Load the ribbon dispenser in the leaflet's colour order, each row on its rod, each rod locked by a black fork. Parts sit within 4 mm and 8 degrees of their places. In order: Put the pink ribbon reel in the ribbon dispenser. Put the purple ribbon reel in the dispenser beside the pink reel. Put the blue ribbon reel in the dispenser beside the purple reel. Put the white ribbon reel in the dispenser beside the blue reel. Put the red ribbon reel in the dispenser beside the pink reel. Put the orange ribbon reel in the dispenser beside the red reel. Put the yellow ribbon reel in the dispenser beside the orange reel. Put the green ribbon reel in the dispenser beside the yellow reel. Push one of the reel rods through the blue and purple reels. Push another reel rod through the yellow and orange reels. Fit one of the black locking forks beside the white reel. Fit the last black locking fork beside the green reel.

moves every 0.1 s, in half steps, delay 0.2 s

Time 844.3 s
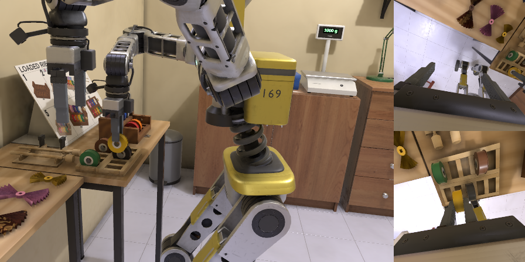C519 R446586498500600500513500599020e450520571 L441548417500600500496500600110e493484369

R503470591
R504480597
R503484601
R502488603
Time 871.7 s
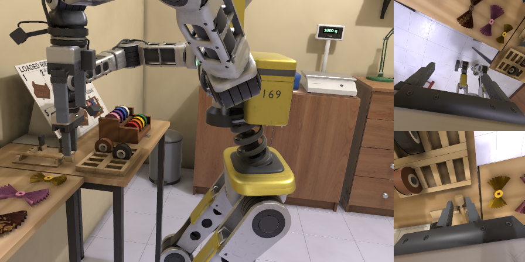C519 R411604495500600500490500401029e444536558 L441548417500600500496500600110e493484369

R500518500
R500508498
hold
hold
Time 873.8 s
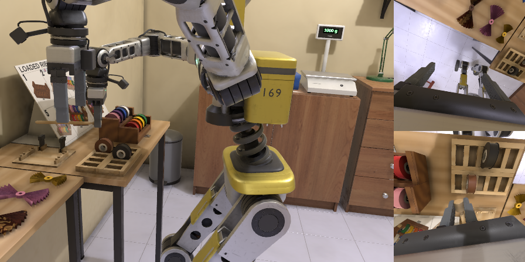C519 R426589530500600500521500402020e465527591 L441548417500600500496500600110e493484369

R538484601502466500500
R535486603500466498500
R535488605500466498500
R533490604500466500500
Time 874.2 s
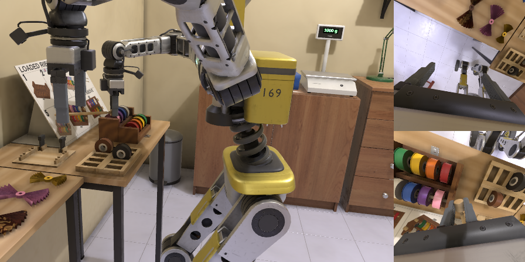C519 R434585552500600500544500410020e485527603 L441548417500600500496500600110e493484369

R533490604500466500500
R533490604502464500500
R531492604502464500500
R531492604500466498500
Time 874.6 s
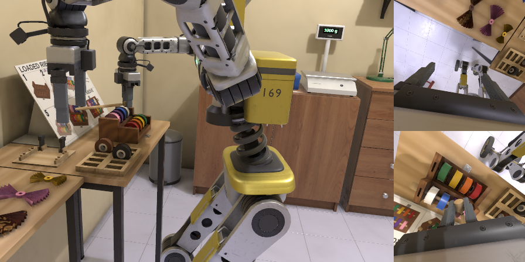C519 R442583575500600500565500424020e506527609 L441548417500600500496500600110e493484369

R530494606500466498500
R528494605500466500500e554510498 Le500500500
R528496605502466500500
R526498605502466500500
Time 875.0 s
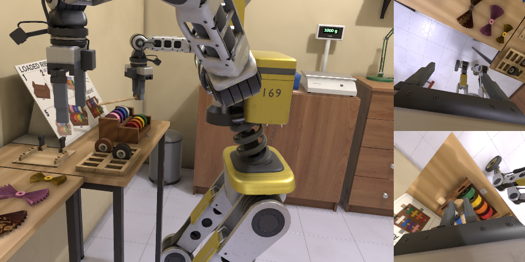C519 R448582598500600500582500443020e519528609 L441548417500600500496500600110e493484369

R526500607502468500500
R524502606500468500500
R522508606500468500500
R518518605502470500500
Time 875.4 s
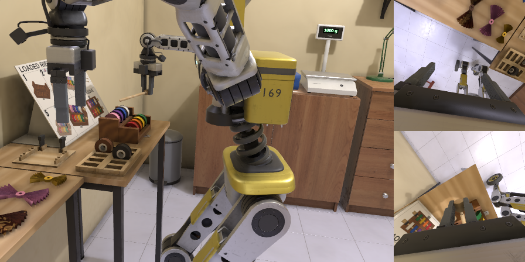C519 R454582620500600499593500464020e525529608 L441548417500600500496500600110e493484369

R514540596502472499500e480504499
R509560582502476499500
R502576554502484500500
R498582526
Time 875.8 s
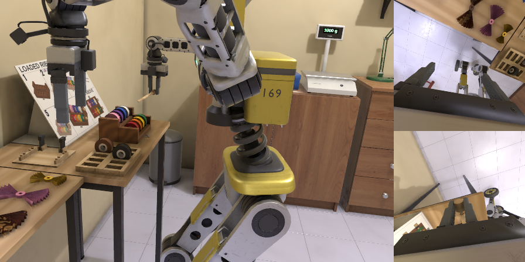C519 R457590641501600500599499483020e521529609 L441548417500600500496500600110e493484369

R498568508
R498544501
R498520500
hold
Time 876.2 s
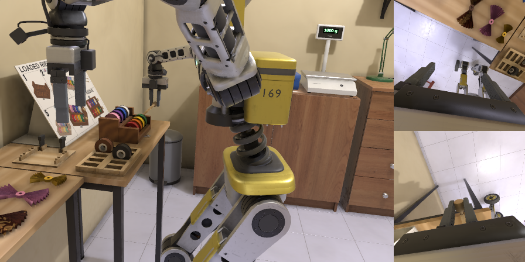C519 R457603645500600500599500486020e517529609 L441548417500600500496500600110e493484369

hold
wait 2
R500500490
R498502481
R497502477500498500500
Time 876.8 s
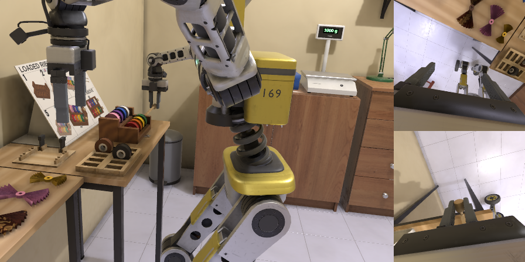C519 R457604644500600500599500486020e517529609 L441548417500600500496500600110e493484369

R496500474
R495500468
R495500460
R493500443
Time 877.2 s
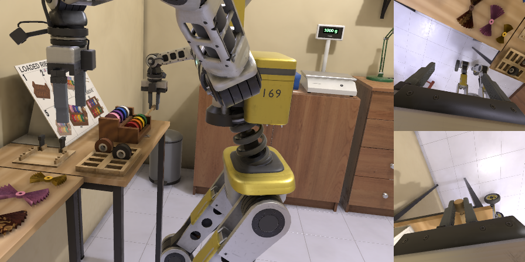C519 R456604639500600501599500487020e519529609 L441548417500600500496500600110e493484369

R492500428e517504498
R489500423e513504497
R489500423e505502497
R490500422
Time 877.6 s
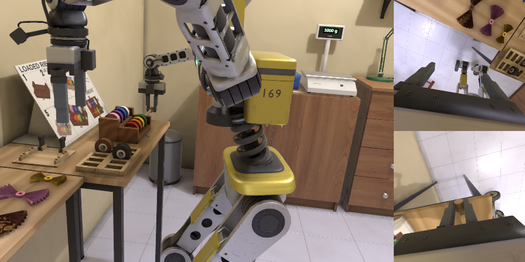C519 R455605626500600501599500487020e522529609 L441549417500600500496500600110e493484369

R490500422
R489500425
R491500432
R494500449
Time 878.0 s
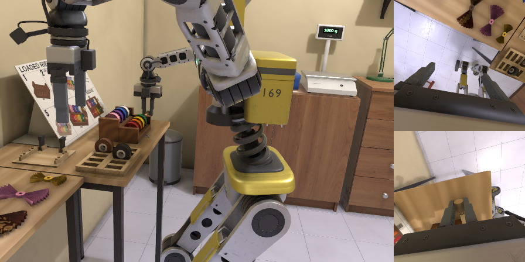C519 R453604610500600501599500487020e521529609 L441548417500600500496500600110e493484369

R496500466
R496500474
R496500481
R498500489
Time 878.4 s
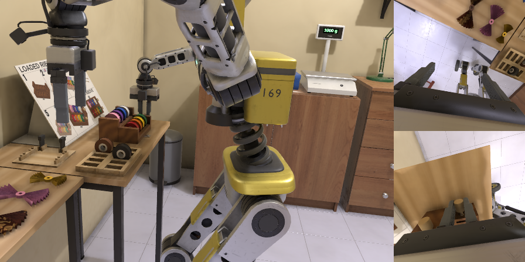C519 R451605600500600501599500487020e519528609 L441548417500600500496500600110e493484369

hold
R501500496
hold
hold
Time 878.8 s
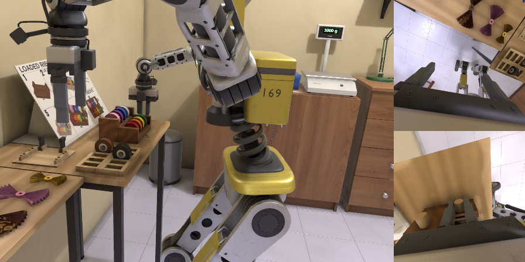C519 R451605598500600501599500487020e519528609 L441548418500600500496500600110e493484369

R501500496498500500510
R501500496498500500509
R500500498500500500500
hold
R500492500
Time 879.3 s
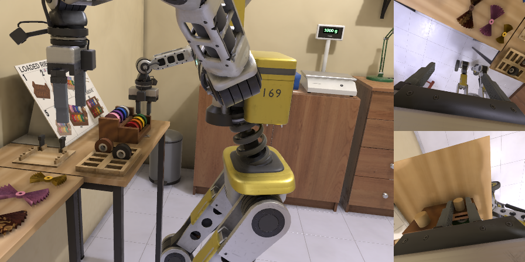C519 R451605597500600500599500487029e519528609 L441548417500600500496500600110e493484369

R500476500
R498460500
R498446500
R489440485
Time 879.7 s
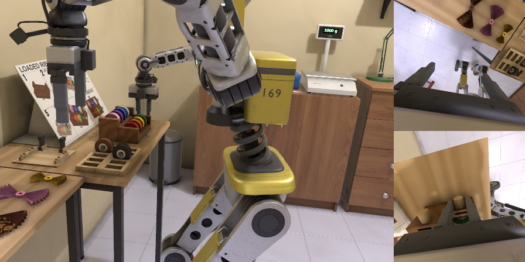C519 R451600597500600500599500487029e520528609 L441548417500600500496500600110e493484369

R475442465
R462452444502500499494
R453462429506500499500
R450474418511498498500
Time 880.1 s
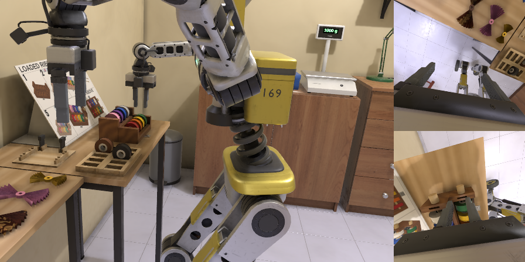C519 R446588590500600501599500487023e515528609 L441548417500600500496500600110e493484369

R447482413513498499500
R443490410513500499500e390488478 Le500500498
R443494410513500499500e385480464
R441496412515498499500e387484457
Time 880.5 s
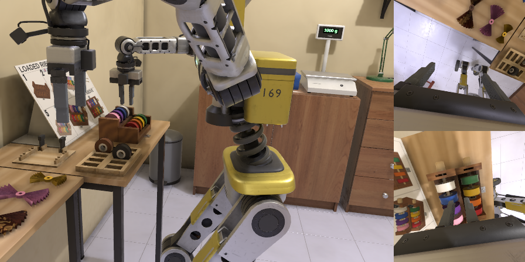C519 R435584572501600509599500487023e494527606 L441548417500600500496500600110e493484369

R440500414513498497500
R438504413513500497500
R436506415515500499500
R434506416514498501500
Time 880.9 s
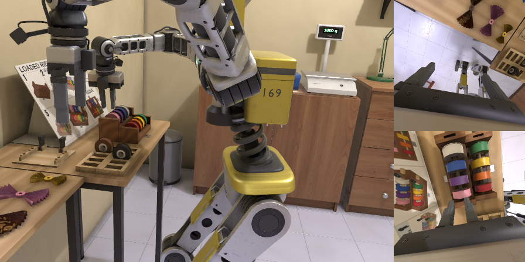C519 R422583553503598520599499488023e470524594 L441548417500600500496500600110e493484369

R431506420513498499500
R428506423513498499500
R425508427513498499500
R420510432508498500500
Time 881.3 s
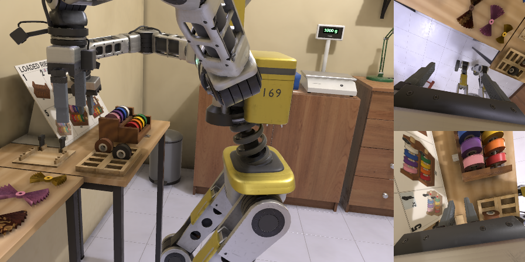C519 R407585536504595530599499489023e451525574 L441548417500600500496500600110e493484369

R412512436504498501500
R413518451
R420526466
R434532482
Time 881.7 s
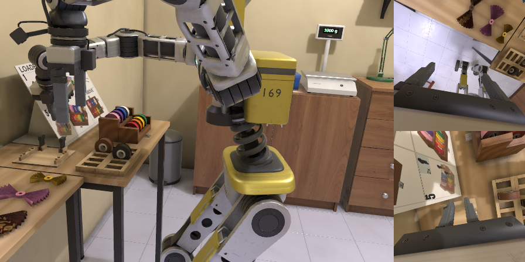C519 R389587522505594534599499489023e441527550 L441548417500600500496500600110e493484369

R458534494
R481528502
R493516504
hold
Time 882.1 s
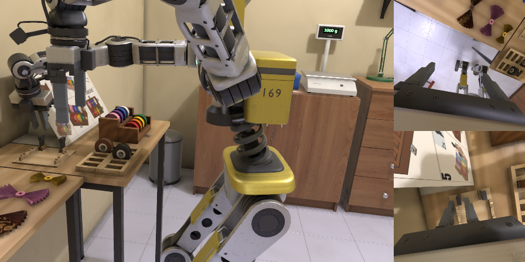C519 R380594520504594534599499489023e440532536 L441548417500600500496500600110e493484369

hold
hold
hold
R500510502
R500520502
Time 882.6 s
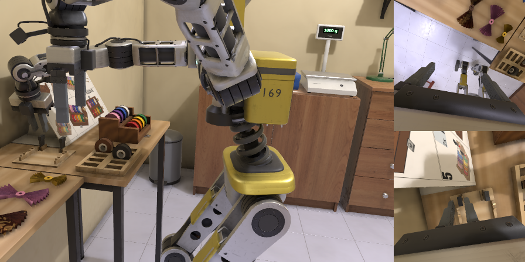C519 R380595520504594534599500490023e440532536 L441548417500600500496500600110e493484369

R501530502
R501534502
R500528500
R500518500
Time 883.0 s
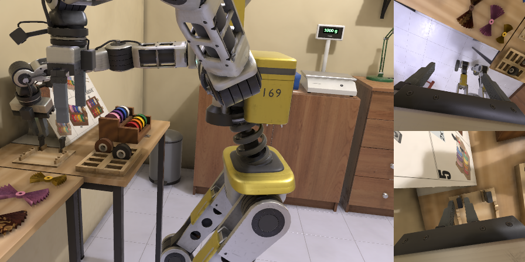C519 R380600521504594534599500490023e440535536 L441548417500600500496500600110e493484369

hold
hold
R498500500500502500477
hold
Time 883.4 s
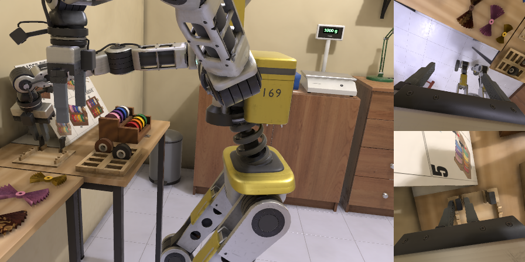C519 R380603521504594534599500490023e440537535 L441548417500600500496500600110e493484369

R500500500
hold
R500498500
R500486500
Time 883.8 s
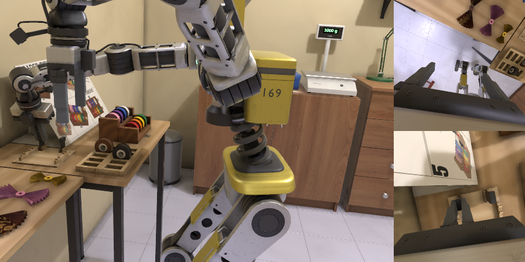C519 R380602520504594534599500489011e440537534 L441548417500600500496500600110e493484369

R502468500
R509440498500498500500
R520424494500494500500
R538428503500484500500
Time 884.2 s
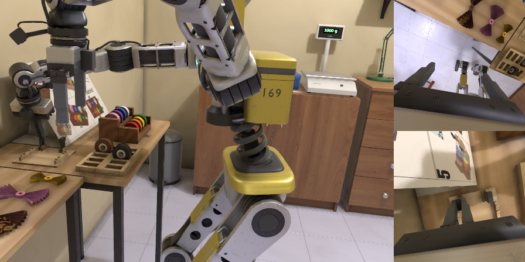C519 R380596520504594534599500490011e440533537 L441548417500600500496500600110e493484369

R554444515500474500500
R557458530500466498500
R556466542500464498500
R552472551500464498500
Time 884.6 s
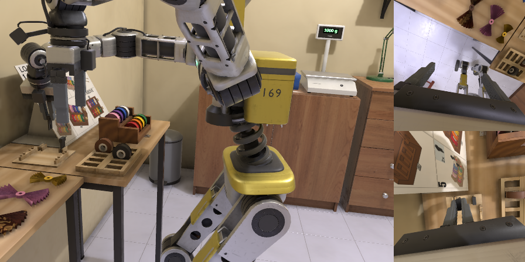C519 R390583523497594534600501508011e443524555 L441548417500600500496500600110e493484369

R546478556500464498500
R539482559500464498500
R537484560500464498500
R535484562500464498500
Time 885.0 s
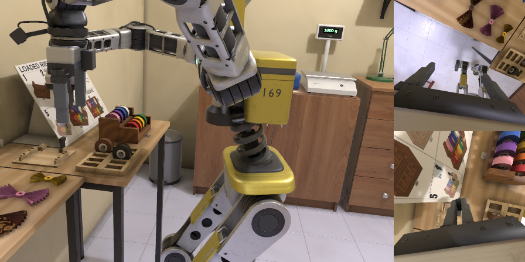C519 R400577534488594532594501534011e451520573 L441548417500600500496500600110e493484369

R533486561500464498500e559490570
R531488561500464500500e563490564
R529488560500464500500e566500561
R529490560500464498500
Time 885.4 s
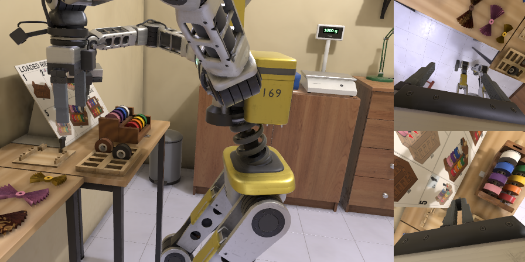C519 R407574548480594528581500558011e464518588 L441548417500600500496500600110e493484369

R528490562500464498500
R528492562500464500500
R528492562500464500500
R530494565500464500500
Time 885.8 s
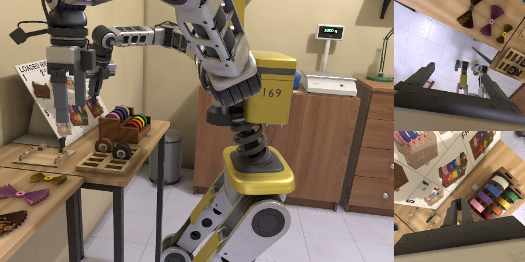C519 R413572561473594521563500578011e479521600 L441548417500600500496500600110e493484369

R531496567500464500500
R531498567500462500500
R533500569502462499500
R536506572502464499500
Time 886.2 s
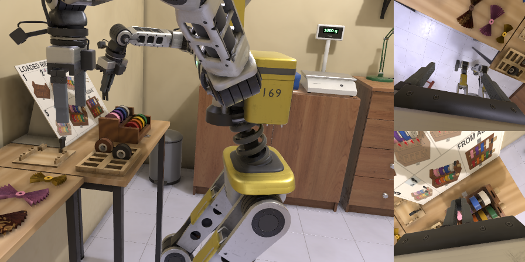C519 R420571575468594513539501592011e498525607 L441548417500600500496500600110e493484369

R540512573500466500500
R540522567500474500500
R538534556500486500500
R526536537
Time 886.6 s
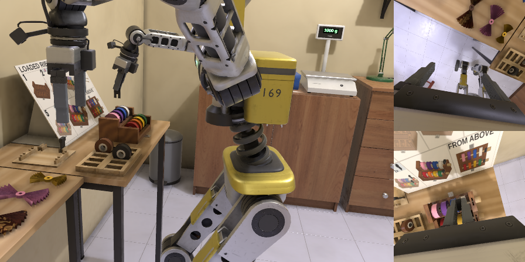C519 R428573590466594505516500599011e515529609 L441548417500600500496500600110e493484369

R513530515
R503524503
R500520500e500510498
R500512500e500508500
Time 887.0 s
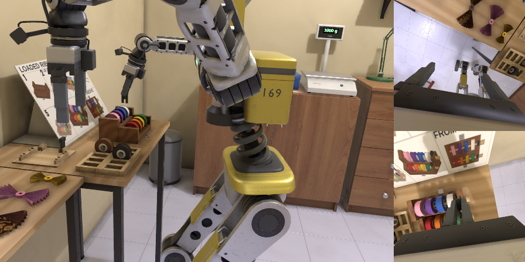C519 R432580595466594505514500599011e521530609 L441548417500600500496500600110e493484369

hold
hold
hold
hold
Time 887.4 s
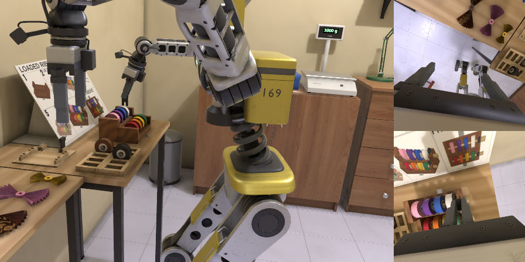C519 R432582595466594505514500599011e521531609 L441548417500600500496500600110e493484369

R498502500500498500500
R498504500500498502500
R500506500
R500510500
R500514500
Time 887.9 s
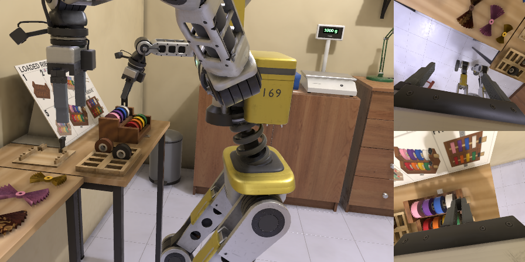C519 R432582595465594504514500599011e521531609 L441548417500600500496500600110e493484369

R500518500
R500522500
R502524500
R500520500
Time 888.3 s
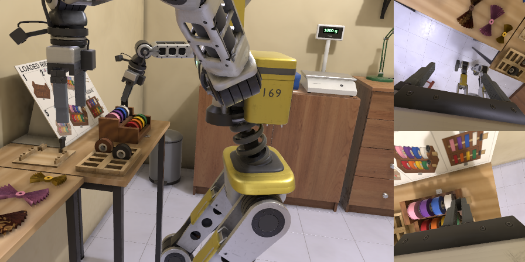C519 R432586595465594504514500599011e521531609 L441548417500600500496500600110e493484369

R500516500
R500510500
R500506500
hold
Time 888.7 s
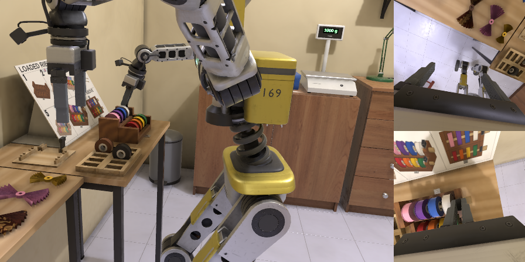C519 R432590595465594504514500599011e521531609 L441548417500600500496500600110e493484369

R500502500
hold
hold
R500502500500500500510
R500502500500500500506
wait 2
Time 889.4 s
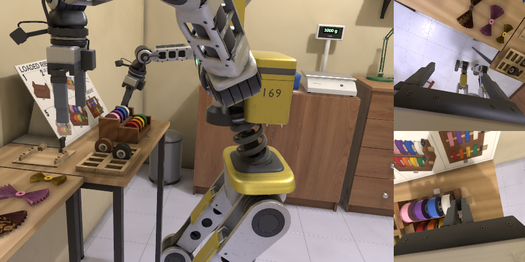C519 R432590595465594505514500599021e521531609 L441548417500600500496500600110e493484369

R500492498
R500478500
R496460493500502500500
R491444479499506498500
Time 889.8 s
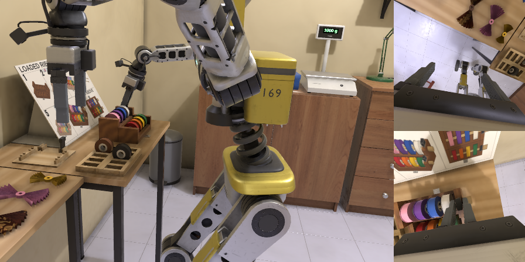C519 R432589595465594504514500599017e521531609 L441548417500600500496500600110e493484369

R482444463499514496500
R475462449499524494500
R473480442499532494506
R473492440497536493500
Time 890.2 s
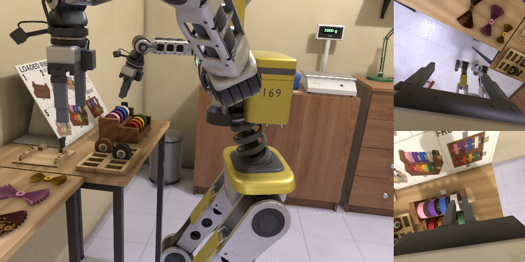C519 R429578589467594506521501598017e513529609 L441548417500600500496500600110e493484369

R475496443496536493500
R474498445496536493500
R476500445496534493500e425476478
R476502445496534493500e427478477
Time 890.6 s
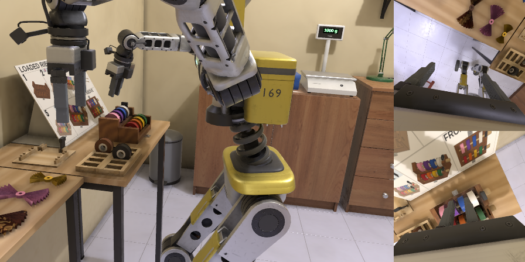C519 R423576577475596512546501589023e497525607 L441548417500600500496500600110e493484369

R476502447496536493500
R478506447496536493500
R478506447493534494500
R478506447493534496500
